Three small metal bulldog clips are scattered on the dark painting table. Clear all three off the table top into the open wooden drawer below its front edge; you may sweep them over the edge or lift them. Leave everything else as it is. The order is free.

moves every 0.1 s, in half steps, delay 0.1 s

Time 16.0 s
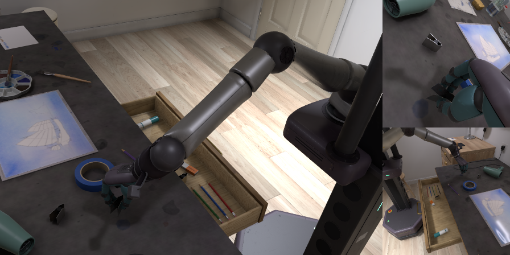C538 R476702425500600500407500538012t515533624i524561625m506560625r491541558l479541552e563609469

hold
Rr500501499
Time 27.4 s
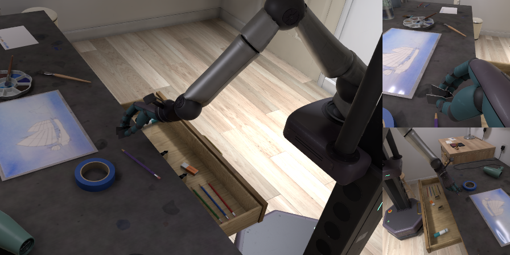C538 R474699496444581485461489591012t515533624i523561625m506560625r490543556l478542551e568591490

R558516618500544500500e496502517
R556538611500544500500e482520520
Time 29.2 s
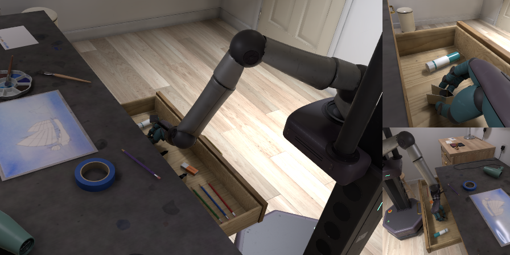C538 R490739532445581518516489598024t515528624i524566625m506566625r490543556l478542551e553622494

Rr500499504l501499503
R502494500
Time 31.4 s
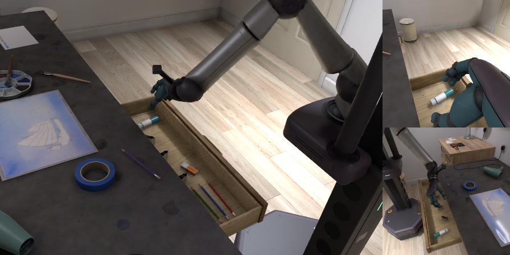C538 R490695532445581518516489598058t515510624i524583625m506583625r490540566l479539559e570588498

hold
hold
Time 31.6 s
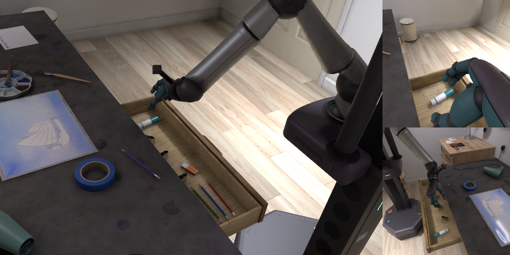C538 R490695532445581518516489598058t515510624i524583625m506583625r490540566l479539559e570588498

done
